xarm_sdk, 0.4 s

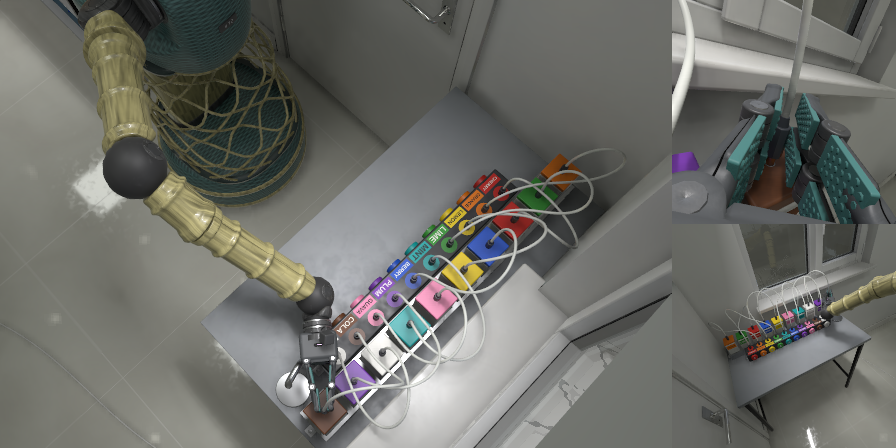R 1015 -528 193, 74 -68 2, -68 -74 1, 14. Base. Camera 1115 -548 1630, -23 22 -95, 74 67 -2
arm.set_servo_cartesian([1015.0, -528.5, 193.3, 14.9, -88.8, 122.5])
arm.set_gripper_position(108)
base.move(0.0, 0.0, 0.0)

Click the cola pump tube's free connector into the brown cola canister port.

arm.set_servo_cartesian([1015.3, -529.7, 165.2, 144.1, -89.1, -6.7])
arm.set_gripper_position(1)
base.move(-0.1, 0.0, 0.0)
